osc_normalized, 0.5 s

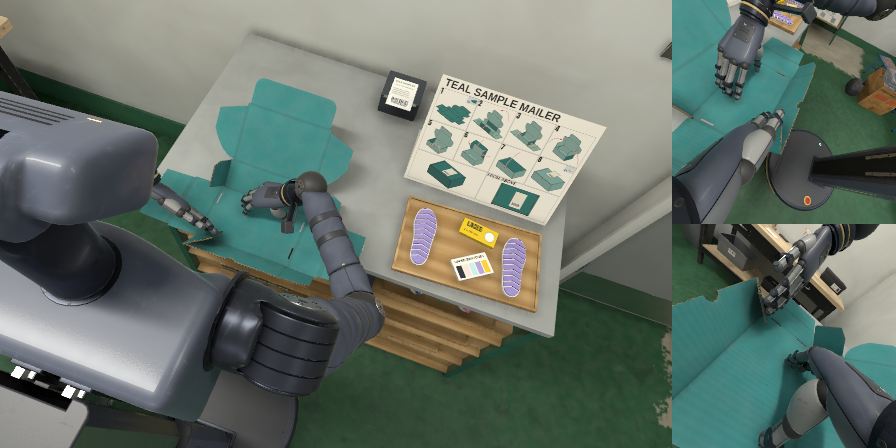R 448 -14 835, 1 3 -100, -2 100 3, 96, tips 16 -11 122, 21 106 124, 4 106 125, -13 107 122, -28 104 102. L 279 153 906, -75 -13 -65, -51 73 45, 30, tips 55 -104 74, 28 -144 96, 4 -153 102, -17 -142 101, -39 -121 88. Base. Camera -39 -268 1856, 46 7 -88, 32 -94 10

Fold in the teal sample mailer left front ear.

[0.000, 0.000, 0.000, 0.000, 0.000, 0.000, -0.81, 0.000, 0.000, 0.000, 0.000, 0.000, 0.000, 0.000, 0.000, 0.000, 0.000, 0.000, 0.000, 0.000, 0.000, 0.000, 0.063, 0.215, -0.042, -0.120, -0.316, 0.197, 0.37, 0.000, 0.000, 0.000, -0.007, 0.002, 0.008, 0.000, 0.000, 0.000, 0.000, 0.000, 0.000, 0.000, 0.000, 0.000, 0.000, 0.000, 0.000]
